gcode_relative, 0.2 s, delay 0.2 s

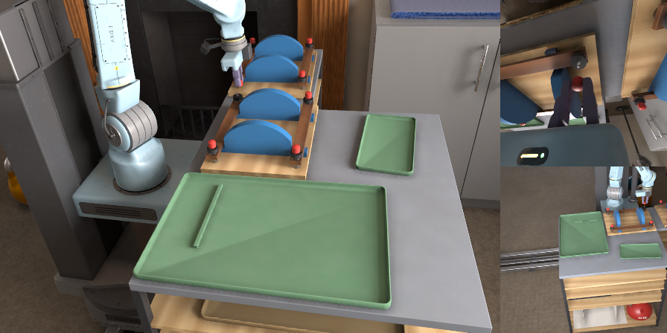R 322 185 108, 7 -1 -100, -1 100 -1, 17. Base. Camera 638 -971 654, -21 79 -58, 98 21 -6

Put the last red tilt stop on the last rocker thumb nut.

G91 G1 X0.1 Y-0.1 Z-0.5 A0.0 B0.0 C0.0 S0.0
